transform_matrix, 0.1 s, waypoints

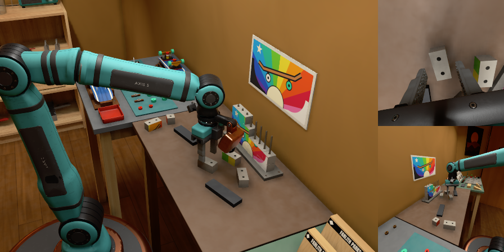R 446 -213 57, 0 0 -100, 95 31 0, 50. Camera -141 -1042 801, 45 72 -53, 85 -53 0
matrix: -0.310 0.951 0.000 0.446 0.951 0.310 -0.002 -0.213 -0.002 0.000 -1.000 0.057; gripper: 0.050

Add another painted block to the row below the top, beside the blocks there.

matrix: -0.295 0.956 0.000 0.446 0.956 0.295 -0.002 -0.213 -0.002 -0.001 -1.000 0.027
